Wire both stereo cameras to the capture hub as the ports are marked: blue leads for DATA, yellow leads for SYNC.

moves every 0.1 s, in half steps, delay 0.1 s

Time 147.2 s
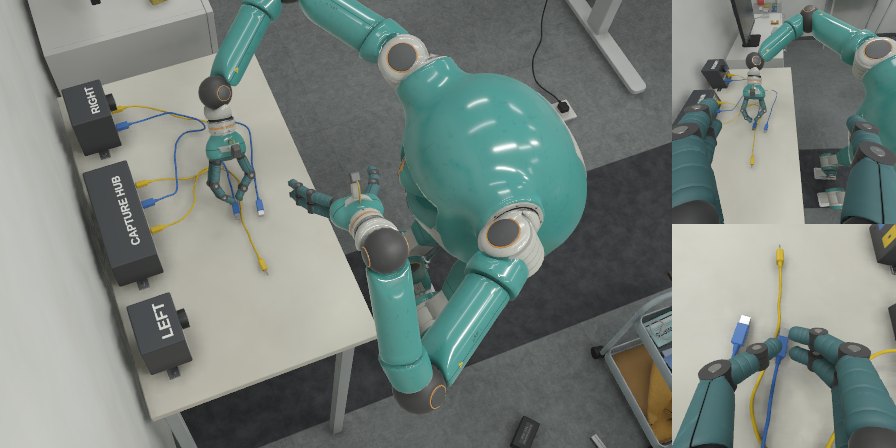C561 R456892480518572433414479454003t500491642i512511644m488511644e481829582 L509809441466547581593507535126t500575645i512426647m488426647e549844359

R500514500t500491504
R500512500
R500514500
R500516500m500501500
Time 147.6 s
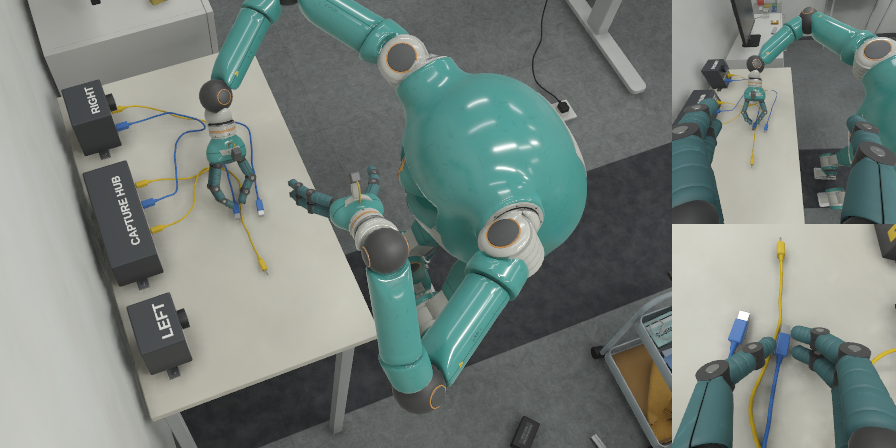C561 R456895480518572433414479454015t500483645i512515646m488515646e481830582 L509809441466547581593507535126t500575645i512426647m488426647e549844359

R500514500
R500512500t500504500i500497500m500496500
R500510500t500505500i500496500
R500508500i500496500m500495500
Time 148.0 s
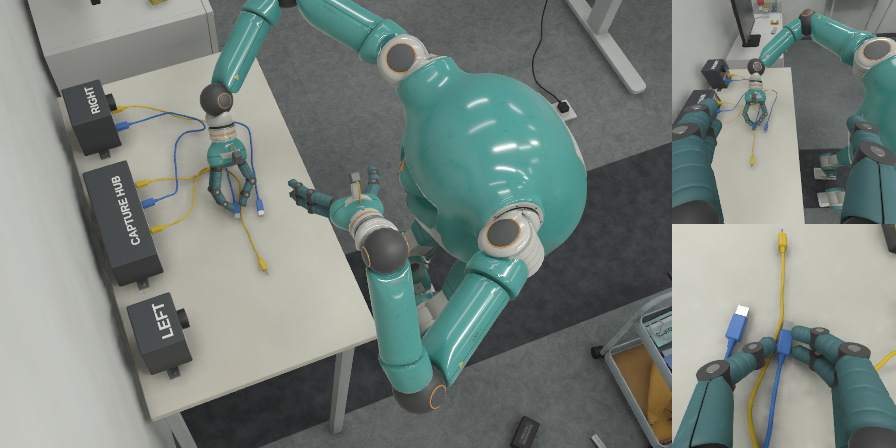C561 R456898480518572433414479454013t500484645i512514646m488514646e481832581 L509809441466547581593507535126t500575645i512426647m488426647e549844359

Rt500499500i500496500m500501500
Rt500499500i500496500m500501500
Ri500496500
R500502500i500496500
